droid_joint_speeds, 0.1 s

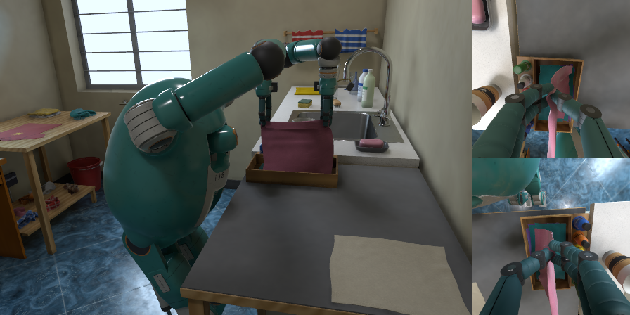R joints 137 5 -70 84 115 -88 17, 226 216 194, 0 0 -100, -5 100 0, 0, tips 0 -6 145, 12 4 147, -12 5 147. L joints 113 78 -74 110 -69 96 -28, 433 233 197, 0 1 -100, 5 -100 -1, 0, tips 0 7 146, 12 -4 147, -12 -5 147. Torso joints 452. Base. Camera 516 -1000 524, -29 89 -35, 95 30 -4

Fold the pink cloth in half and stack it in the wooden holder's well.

[0.03, 0.21, 0.12, 0.14, 0.09, -0.13, 0.01, 1.00, 0.000, 0.000, 0.000, 0.000, 0.000, 0.000, 0.000, 0.000, 0.000, 0.15, -0.18, 0.07, -0.16, 0.10, 0.16, 0.10, 1.00, 0.000, 0.000, 0.000, 0.000, 0.000, 0.000, 0.000, 0.000, 0.000, 0.000, 0.000, 0.000, 0.00]
